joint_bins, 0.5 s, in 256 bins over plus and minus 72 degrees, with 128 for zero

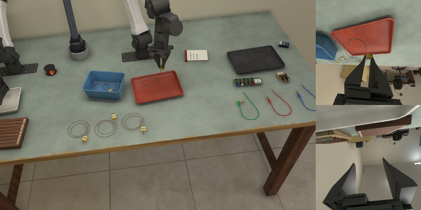R joints -1 -42 169 -23 87 -5, 362 -299 901, 97 4 -24, -6 100 -7, 75. L joints -28 -25 130 56 69 -45, 261 371 896, 43 -17 -89, 36 93 0, 15. Camera 1164 285 1692, -66 4 -75, 12 99 -5

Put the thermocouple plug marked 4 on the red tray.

128 128 128 128 128 128 255 126 129 141 111 125 127 34
